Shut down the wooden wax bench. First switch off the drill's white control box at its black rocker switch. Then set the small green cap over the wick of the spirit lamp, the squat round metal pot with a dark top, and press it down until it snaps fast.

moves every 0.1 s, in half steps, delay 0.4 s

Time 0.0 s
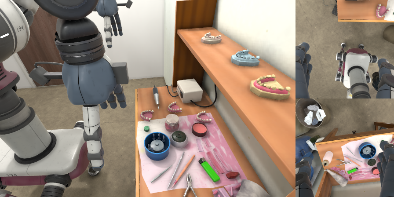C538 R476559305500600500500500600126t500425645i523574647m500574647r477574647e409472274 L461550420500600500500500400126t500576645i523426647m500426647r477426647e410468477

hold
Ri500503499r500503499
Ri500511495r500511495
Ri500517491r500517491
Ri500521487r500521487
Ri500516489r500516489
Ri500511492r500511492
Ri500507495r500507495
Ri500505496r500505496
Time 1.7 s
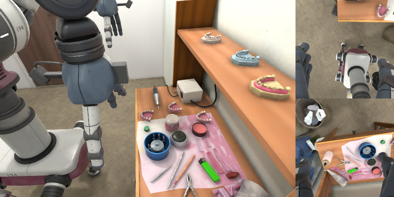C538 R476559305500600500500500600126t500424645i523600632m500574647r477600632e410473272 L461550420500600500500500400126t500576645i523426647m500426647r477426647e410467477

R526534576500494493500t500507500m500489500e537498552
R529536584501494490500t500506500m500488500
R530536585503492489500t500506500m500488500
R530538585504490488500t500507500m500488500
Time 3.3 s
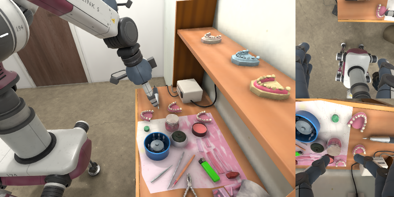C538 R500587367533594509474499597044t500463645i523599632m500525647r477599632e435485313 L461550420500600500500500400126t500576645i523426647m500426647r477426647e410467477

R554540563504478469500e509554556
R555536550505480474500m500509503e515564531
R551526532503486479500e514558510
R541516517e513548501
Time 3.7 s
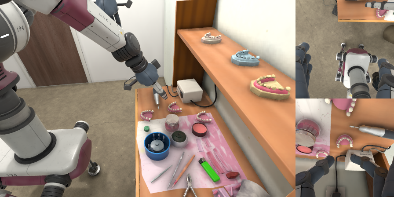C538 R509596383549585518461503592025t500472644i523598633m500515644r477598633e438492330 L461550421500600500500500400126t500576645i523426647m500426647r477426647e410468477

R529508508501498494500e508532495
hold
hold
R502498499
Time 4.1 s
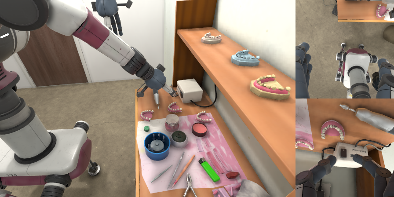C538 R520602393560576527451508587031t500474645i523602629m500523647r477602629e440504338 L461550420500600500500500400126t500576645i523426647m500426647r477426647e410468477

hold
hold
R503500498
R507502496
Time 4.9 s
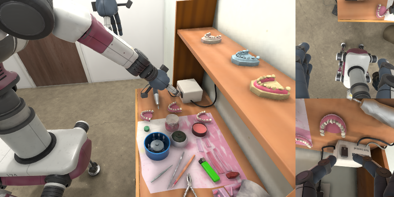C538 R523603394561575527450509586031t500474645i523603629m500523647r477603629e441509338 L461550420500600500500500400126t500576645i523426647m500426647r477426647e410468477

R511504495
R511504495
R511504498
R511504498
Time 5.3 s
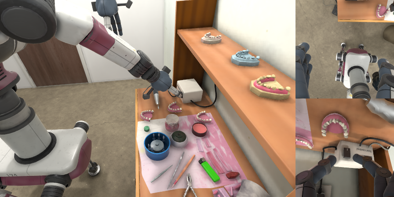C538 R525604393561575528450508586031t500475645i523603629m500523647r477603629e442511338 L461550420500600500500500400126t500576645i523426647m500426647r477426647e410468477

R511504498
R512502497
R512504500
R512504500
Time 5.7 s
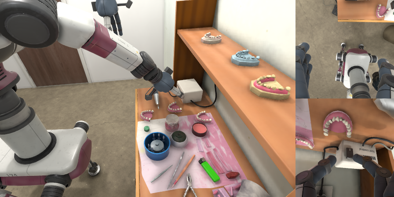C538 R527605392561575527450509586031t500475645i523603629m500523647r477603629e442513337 L461550420500600500500500400126t500576645i523426647m500426647r477426647e410468477

R510502501
R510500501
R508502502
R508502502
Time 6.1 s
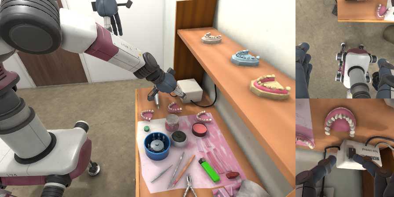C538 R529606392560575527450509586031t500475645i523603629m500523647r477603629e443516336 L461550420500600500500500400126t500576645i523426647m500426647r477426647e410468477

R510502501
R513502501
R500500500500500500500
hold
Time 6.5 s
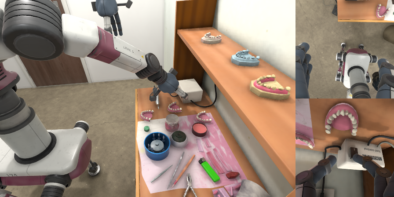C538 R531606392560575527450509586032t500475645i523603629m500524647r477603629e443519336 L461550420500600500500500400126t500576645i523426647m500426647r477426647e410468477

R498500501
hold
hold
hold
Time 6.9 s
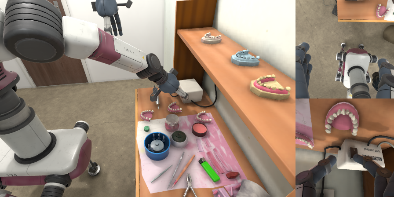C538 R531606392560575528450508586032t500475645i523603629m500524647r477603629e443520335 L461550420500600500500500400126t500576645i523426647m500426647r477426647e410468477

hold
hold
hold
hold
R504498500
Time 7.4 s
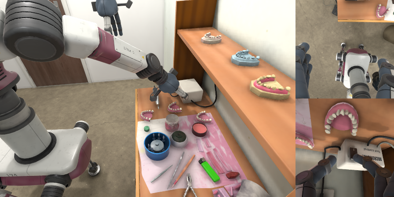C538 R531607392560575528450508586032t500475645i523603629m500524647r477603629e443520335 L461550420500600500500500400126t500576645i523426647m500426647r477426647e410468477

R510498501
R512498500
R515496502
R518496503
R518496506
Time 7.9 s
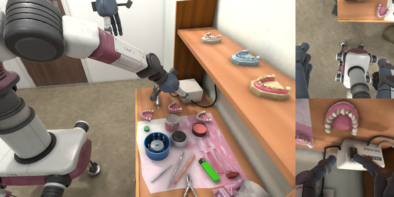C538 R532606392560575528450509586032t500475645i523603629m500524647r477603629e443520335 L461550420500600500500500400126t500576645i523426647m500426647r477426647e410468477

R518496503
R519498504m500498500
R517498504
R517498504m500497500
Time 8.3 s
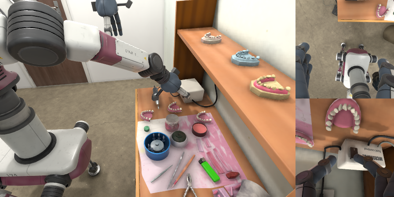C538 R533606393560575528449508586033t500475645i523603629m500525646r477603629e444523335 L461550420500600500500500400126t500576645i523426647m500426647r477426647e410468477

R518498503
R518500503m500496500
R519500504
R521498503m500495500
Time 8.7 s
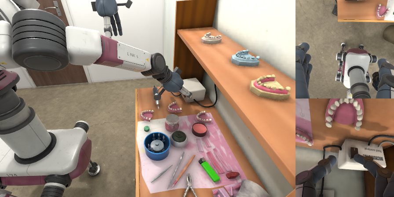C538 R535606393559576528449508586033t500474645i523603629m500525646r477603629e443526335 L461550420500600500500500400126t500576645i523426647m500426647r477426647e410468477

R518498503
R518500503m500494500
R521498503
R518500503m500493500
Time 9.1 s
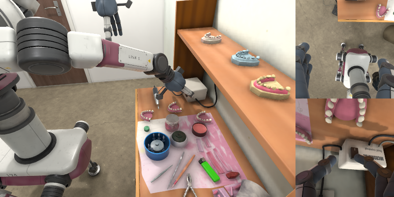C538 R538606394559575528449508586034t500474645i523603629m500526647r477603629e443530336 L461550420500600500500500400126t500576645i523426647m500426647r477426647e410468477

hold
R511500498
Rm500492499
hold
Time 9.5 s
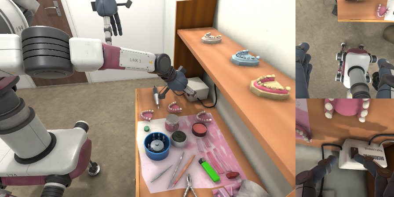C538 R540606394559576528449508586034t500474645i523603629m500526647r477603629e442534338 L461550420500600500500500400126t500576645i523426647m500426647r477426647e410468477

hold
Rm500491498
hold
hold
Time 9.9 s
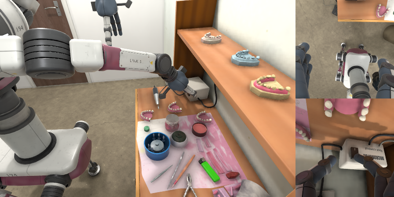C538 R540606395559575528449508586034t500474645i523603629m500526647r477603629e442535339 L461550420500600500500500400126t500576645i523426647m500426647r477426647e410468477

Rm500491498
hold
hold
Rm500491498
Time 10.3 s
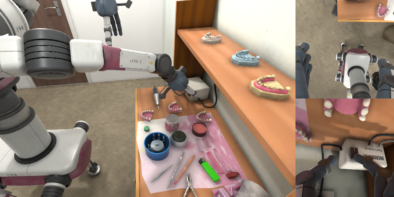C538 R540606395559575528449508586033t500474645i523603629m500525647r477603629e442535339 L461550420500600500500500400126t500576645i523426647m500426647r477426647e410468477

R513498499m500490498
R516498499
R518498503
R518500503
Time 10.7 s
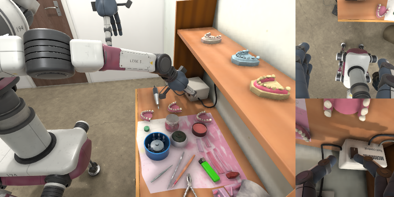C538 R540606395559575528449508586033t500474645i523603629m500525647r477603629e442535339 L461550420500600500500500400126t500576645i523426647m500426647r477426647e410468477

R516500499
hold
hold
Rm500493499
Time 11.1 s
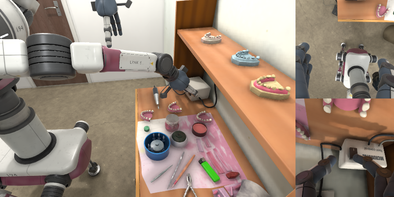C538 R542606395559575528449508585031t500474645i523603629m500523646r477603629e441538342 L461550420500600500500500400126t500576645i523426647m500426647r477426647e410468477

hold
R512500497501504494500m500494499
R516500495502504492500m500494500
R516500492502502492500
R516500492504502491500m500494500
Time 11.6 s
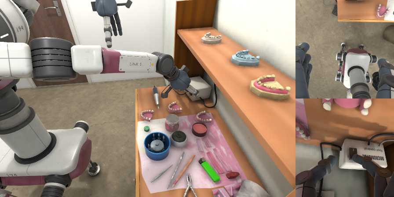C538 R542606395559575528449508586031t500474645i523603629m500523646r477603629e440541345 L461550420500600500500500400126t500576645i523426647m500426647r477426647e410468477

R516500492503502489500
R519498493503502489500
R517496494502504492500
R513498494501504494500
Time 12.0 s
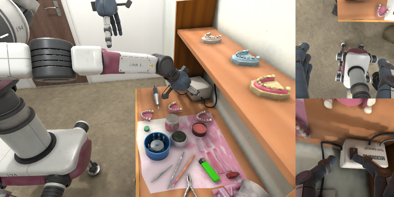C538 R544606395562573529449509586032t500474645i523603629m500523646r477603629e440541344 L461550420500600500500500400126t500576645i523426647m500426647r477426647e410468477

Rm500490498
Rm500489498
Rm500488498
Rm500487498
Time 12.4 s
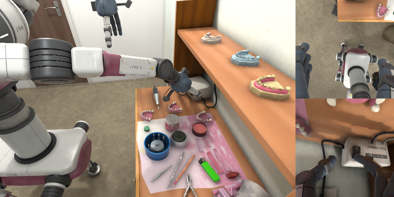C538 R545606395565569530449510586034t500475645i523603629m500526647r477603629e441540342 L461550420500600500500500400126t500576645i523426647m500426647r477426647e410468477

hold
Rm500486498
hold
Rm500485497
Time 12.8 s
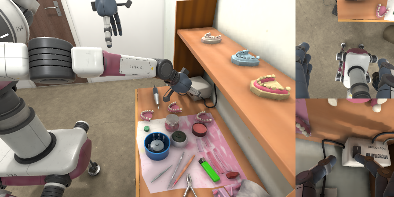C538 R545606394566569531449510585035t500474645i523603629m500527647r477603629e441540341 L461550420500600500500500400126t500576645i523426647m500426647r477426647e410468477

Rm500485497
R508494497m500484497
R491494494
R471494487502506499500
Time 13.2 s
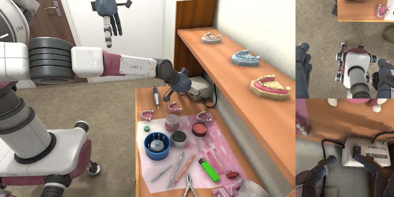C538 R545606394566569531449510585035t500474645i523603629m500527647r477603629e441540341 L461550420500600500500500400126t500576645i523426647m500426647r477426647e410468477

R448500478503514505500m500501500e506398491
R439496467502522511500m500509502e499400498
R436494462505532516500m500511502e495414496
R435492460507542519500e494428490
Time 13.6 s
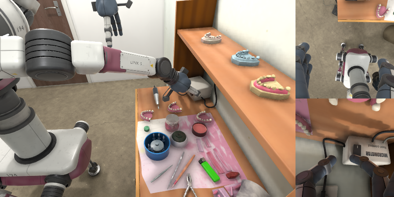C538 R543605394567568530450511586022t500474645i523603629m500514645r477603629e442536339 L461550420500600500500500400126t500576645i523426647m500426647r477426647e410468477

R436490462508546521500
R440490464507546522500
R444492464508548524500
R447494465508548524500
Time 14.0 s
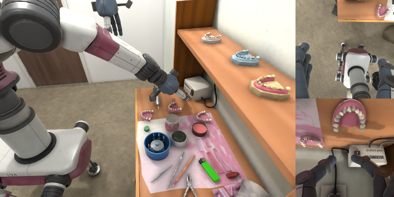C538 R531605387566572520466505594029t500474645i523603629m500521646r477603629e442516338 L461550420500600500500500400126t500576645i523426647m500426647r477426647e410468477

R448494466508546524500
R450494465508546524500
R451498467508546524500
R453500466509546522500
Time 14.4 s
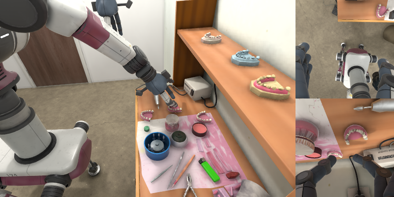C538 R519603378558581503500496600031t500474645i523603629m500523646r477603629e441505336 L461550420500600500500500400126t500576645i523426647m500426647r477426647e410468477

R454502465509546522500
R454504465507546522500
R456512466507546522500
R457518465507546522500
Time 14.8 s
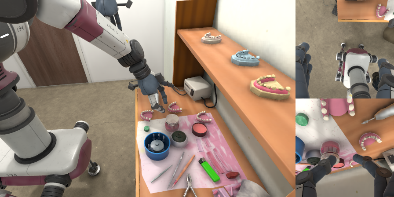C538 R508602370544590491533494594032t500474645i523603629m500523646r477603629e440500333 L461550420500600500500500400126t500576645i523426647m500426647r477426647e410468477

R461526468507538519500
R469534472505528516500
R479536482503516508500
R490532492
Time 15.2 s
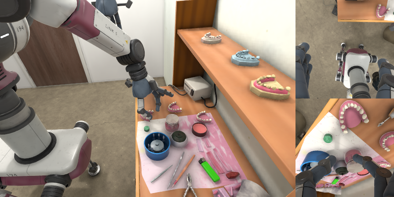C538 R499604362525596484564496577032t500474645i523603629m500523646r477603629e440498328 L461550421500600500500500400126t500576645i523426647m500426647r477426647e410468477

R496522498
hold
hold
hold
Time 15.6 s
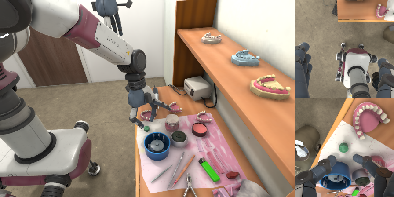C538 R492611357514598484577500564032t500474645i523603629m500523646r477603629e441502324 L461550420500600500500500400126t500576645i523426647m500426647r477426647e410468477

hold
R501504502
R501508502
R499510503
R499508503
R500508500
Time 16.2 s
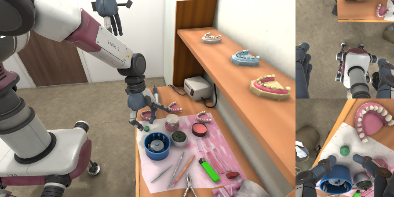C538 R492613357514598484576500564032t500474645i523603629m500523646r477603629e442503325 L461550420500600500500500400126t500576645i523426647m500426647r477426647e410468477

R500508500
R500510500
R500508500
R500508500
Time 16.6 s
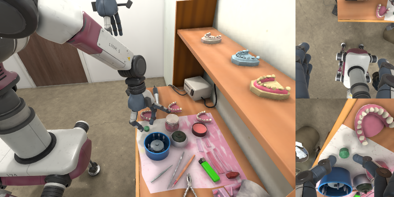C538 R492615357514598484576500564032t500474645i523603629m500523646r477603629e442504326 L461550420500600500500500400126t500576645i523426647m500426647r477426647e410468477

R500506500
R500506500e503510493
R500508500e503510493
R502508499
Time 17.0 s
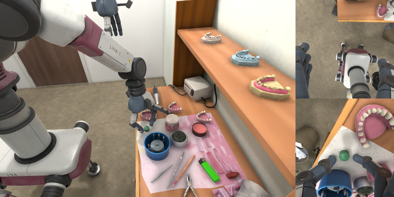C538 R492617357514598484576500564032t500474645i523603629m500523646r477603629e442506326 L461550420500600500500500400126t500576645i523426647m500426647r477426647e410468477

R500500500
hold
hold
hold
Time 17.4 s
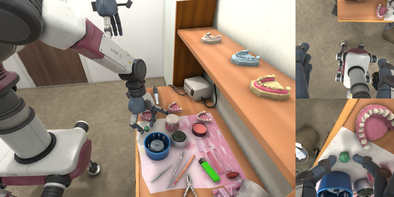C538 R492618357514598484577500564031t500475645i523603629m500523646r477603629e443507325 L461550420500600500500500400126t500576645i523426647m500426647r477426647e410468477

hold
hold
Rt500503500m500496500
R502502499t500504500m500495500
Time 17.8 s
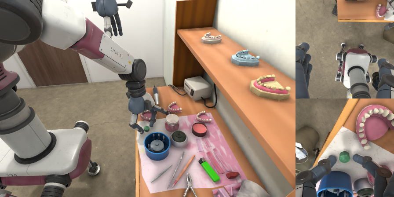C538 R492618357514598484576500564031t500475645i523603629m500523646r477603629e443507325 L461550420500600500500500400126t500576645i523426647m500426647r477426647e410468477

Rt500504500
Rt500504500m500495500
Rt500504500m500495500
Rt500504500m500495500
Rt500504500m500495500
R500500500t500504499i500499501m500494498r500499501
R500494500t500511496i500496503m500482492r500496503
